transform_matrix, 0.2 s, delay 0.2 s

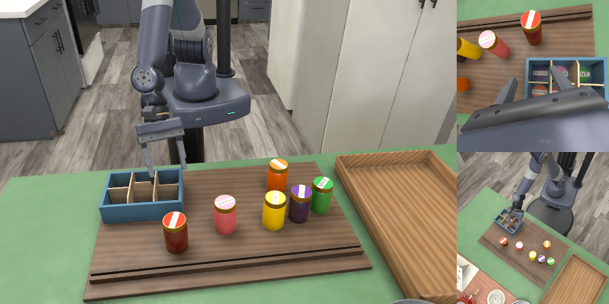R 458 -200 128, 57 -1 -82, 0 -100 1, 70. Base. Camera 1136 -314 662, -75 31 -58, 38 93 0
matrix: 0.821 0.002 0.571 0.458 0.008 -1.000 -0.007 -0.200 0.571 0.011 -0.821 0.128; gripper: 0.070
base: 0.000 0.000 0.000

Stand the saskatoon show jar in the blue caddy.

matrix: 0.783 0.294 0.549 0.510 0.243 -0.956 0.165 -0.112 0.573 0.004 -0.819 0.128
